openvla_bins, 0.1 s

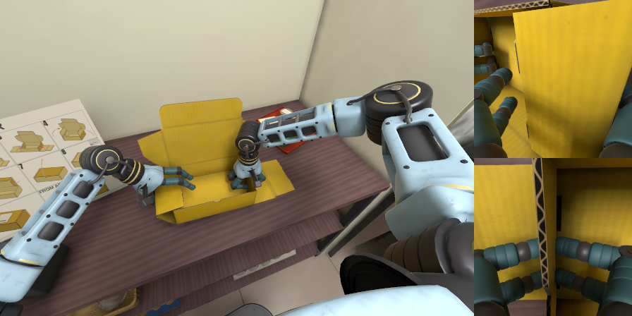R 32 93 690, -1 67 74, -95 23 -21, 0, tips 18 -7 108, 19 8 107, -19 7 108, -19 -7 108. L -179 99 595, 54 43 73, -79 57 24, 88, tips 19 53 131, 19 -51 132, -19 -51 132, -19 53 131. Base. Camera 575, 0 -68 -74

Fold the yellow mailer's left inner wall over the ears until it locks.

128 128 128 128 128 128 0 128 128 128 128 128 128 128 128 128 128 128 128 125 130 128 130 132 125 202 128 128 128 128 128 127 128 128 128 128 128 128 128 128 128
